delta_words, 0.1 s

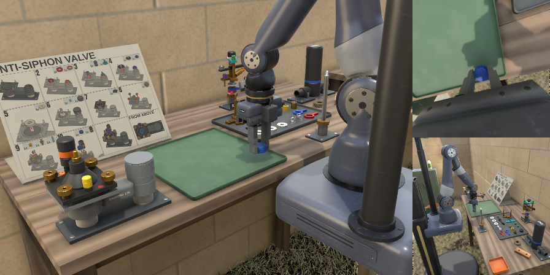R 116 399 918, 0 100 1, 79 0 61, 30. Base. Camera 443, -2 37 93, 100 4 0

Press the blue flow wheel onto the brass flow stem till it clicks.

R left 39 up 19 near 27 tipaway 0 close 10 B500500500
